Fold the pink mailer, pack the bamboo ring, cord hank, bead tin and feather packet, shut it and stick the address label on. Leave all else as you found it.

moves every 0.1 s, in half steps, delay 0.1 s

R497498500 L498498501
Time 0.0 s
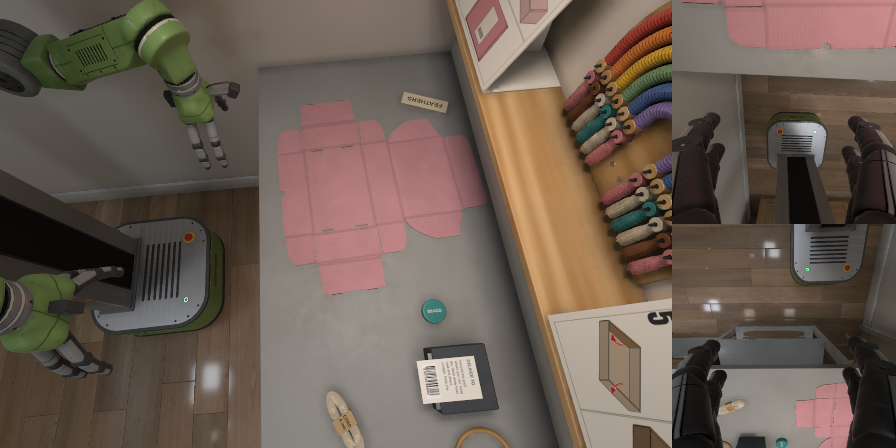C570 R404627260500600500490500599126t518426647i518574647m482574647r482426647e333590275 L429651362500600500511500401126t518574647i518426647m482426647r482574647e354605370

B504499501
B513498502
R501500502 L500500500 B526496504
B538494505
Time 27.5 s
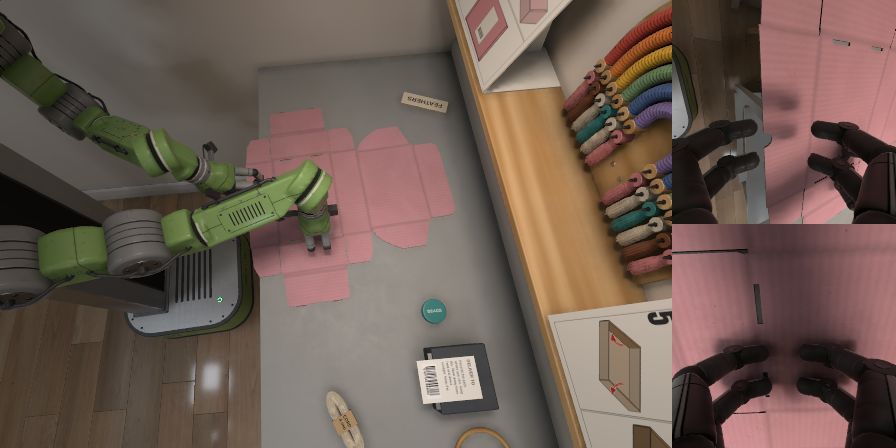C570 R483695319500600500487500599024t518480630i518521630m482520630r482480630e412631291 L440687341545589507588454512048t518532631i518468630m482468631r482532631e348648375

R496520498 L503532510
Ri500500502 L502536511
Rm500503503r500498503 L506534513
Rt500499503i500500503 L513528512
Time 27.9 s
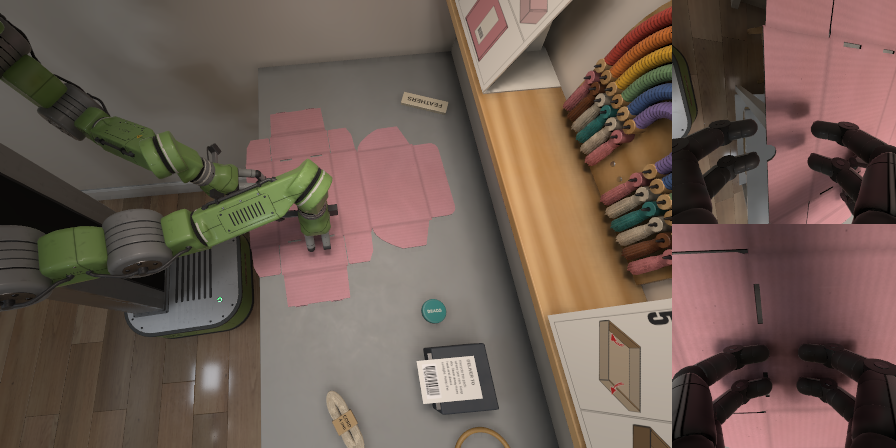C570 R483695319500600500487500599024t518480630i518521630m482520630r482480630e412631292 L441693343545589507588454512048t518532631i518468630m482468631r482532631e346649376

Rr500497503 L525518510
R496522498 L532508507
Rt500499502 L528498505500498503500
Rm500504502 L517484501500498506500
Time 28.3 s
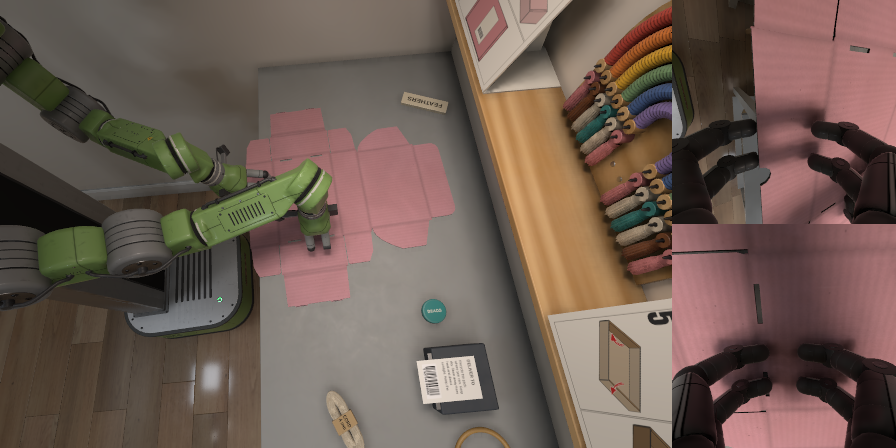C570 R483694319500600500487500599024t518480631i518520631m482519631r482480631e412631292 L446696345545589507588454512048t518532631i518468630m482468631r482532631e349649373

L508474501498500510500
Ri500501502 L508470501498500513500
L514468501499500517500
Rm500505502 L521464500497500521500m500501499
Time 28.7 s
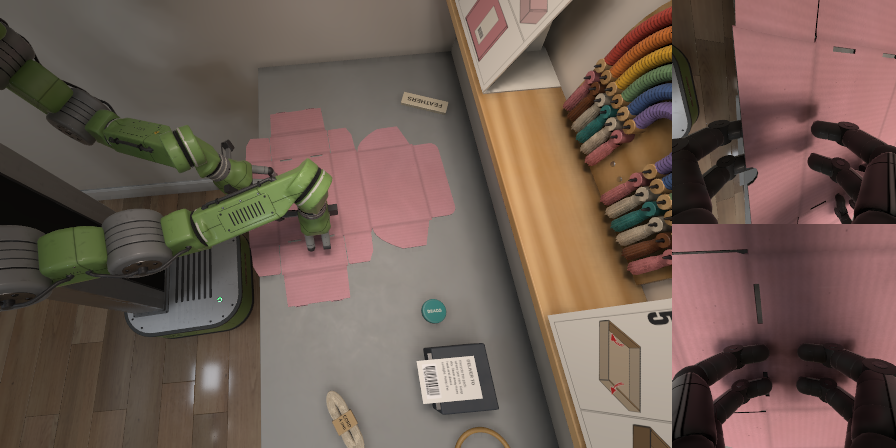C570 R483694319500600500487500599024t518480631i518520631m482520631r482480631e412631292 L447691345539592506591461513049t518532631i518466631m482467631r482532631e355648371

Rr500496502 L528462502495500522500
L534464503495500522500i500504499
L539470503498500523500m500504498
L544476505498500523500i500505499m500505498
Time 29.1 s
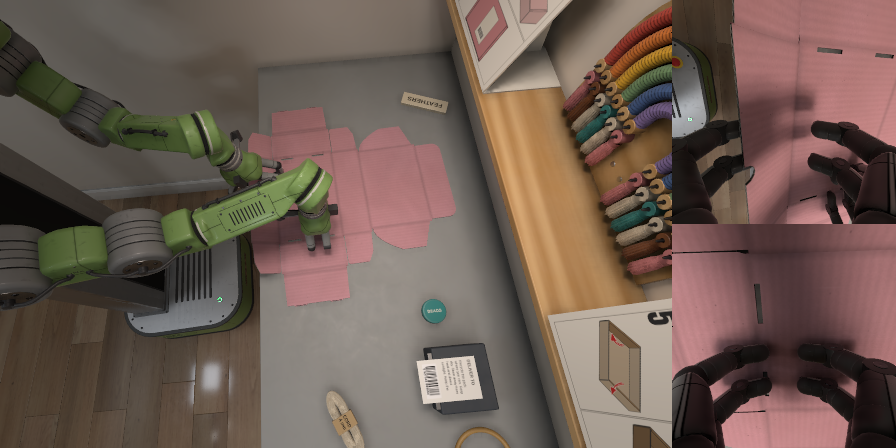C570 R483694319500600500487500599024t518480631i518520630m482520630r482480631e412631292 L452685346524597503596475514051t518532631i518465631m482465632r482532631e368643367

L545482503497498521500t500500501m500505500r500498500
Rm500504503 L545490503497498521500t500497500i500509498m500509499r500494498
L542498503497500521500t500493499i500514496m500515497r500488496
Ri500502503 L538506504497500521500t500488496i500522492m500522492r500481492
